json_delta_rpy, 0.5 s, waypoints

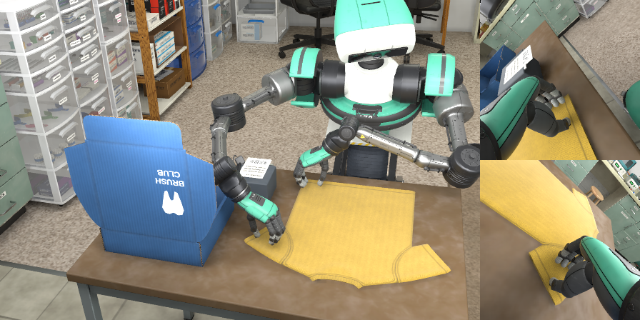R 651 -206 16, 0 1 -100, 0 100 1, 30, tips 15 24 124, 21 69 126, 4 69 125, -12 70 122, -28 72 109. L 360 -135 16, 0 0 -100, 1 100 0, 30, tips 15 -24 125, 21 -68 126, 4 -69 125, -12 -70 122, -28 -72 109. Base. Camera 1815 121 926, -83 -28 -49, -29 96 -5

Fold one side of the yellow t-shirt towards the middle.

{"right": {"position": {"x": 0.5, "y": 3.1, "z": -4.5}, "rotation": {"roll": 0.1, "pitch": 0.2, "yaw": 0.1}, "grip": 0.20, "thumb": {"thumb_x": 0.4, "thumb_y": 8.3, "thumb_z": -1.0}, "index": {"index_x": 0.0, "index_y": -6.4, "index_z": -1.0}, "middle": {"middle_x": 0.0, "middle_y": -4.9, "middle_z": -0.5}, "ring": {"ring_x": 0.0, "ring_y": -7.4, "ring_z": 0.0}, "little": {"little_x": -0.1, "little_y": -7.8, "little_z": 0.0}}, "left": {"position": {"x": 0.3, "y": 3.9, "z": -2.8}, "rotation": {"roll": 0.3, "pitch": 0.1, "yaw": 0.0}, "grip": 0.00, "thumb": {"thumb_x": 3.5, "thumb_y": -31.8, "thumb_z": -11.0}, "index": {"index_x": -0.6, "index_y": 16.7, "index_z": -4.7}, "middle": {"middle_x": 0.0, "middle_y": 9.2, "middle_z": -3.0}, "ring": {"ring_x": 0.0, "ring_y": 8.2, "ring_z": 0.0}, "little": {"little_x": 0.0, "little_y": 8.0, "little_z": 0.0}}, "base": {"forward": 0.0, "left": 0.1, "turn_left": 0.0}}
